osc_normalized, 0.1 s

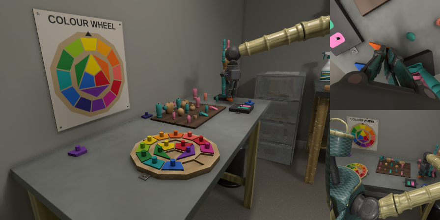R 782 -379 57, 0 0 -100, 93 -37 0, 8. Base. Camera 62 570 297, 80 -53 -27, -56 -83 -4

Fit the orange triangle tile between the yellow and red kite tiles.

[-0.041, 0.092, 0.048, 0.001, -0.002, -0.063, 1.00, 0.000, 0.000, 0.000]
